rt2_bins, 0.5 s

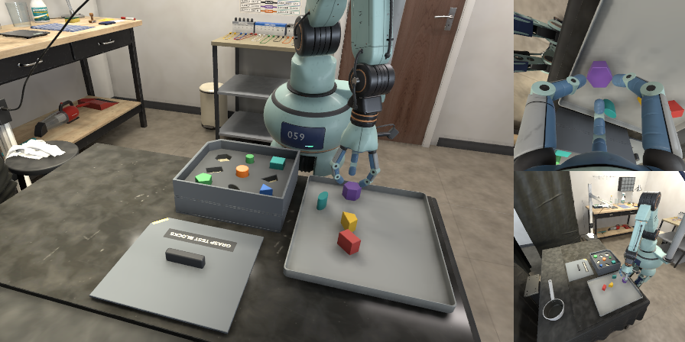R 299 173 825, 1 0 -100, 100 2 1, 45, tips 0 -31 146, 26 15 147, -27 15 147. Base. Camera 1091 143 1280, -83 -23 -51, -29 96 3

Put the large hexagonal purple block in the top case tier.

0 127 132 121 128 128 128 174 128 128 128 128 128 128 128 128 128 128 128 128
